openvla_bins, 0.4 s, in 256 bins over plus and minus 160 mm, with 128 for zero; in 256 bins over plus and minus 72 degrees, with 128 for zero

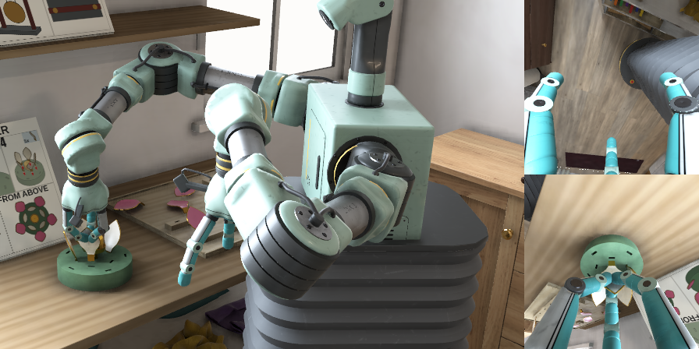R -357 126 1707, -6 79 61, -85 -36 38, 0, tips 0 -7 146, 6 4 145, -9 5 147. L -46 137 1256, -6 93 35, -10 -36 93, 142, tips 0 82 147, 71 -41 147, -71 -41 147. Base. Camera 862, 6 -93 -35

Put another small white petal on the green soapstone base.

128 128 130 128 128 128 3 127 128 128 129 128 129 129 127 127 128 128 128 128 128 128 255 128 128 128 128 128 128 128 128 128 128 128 128
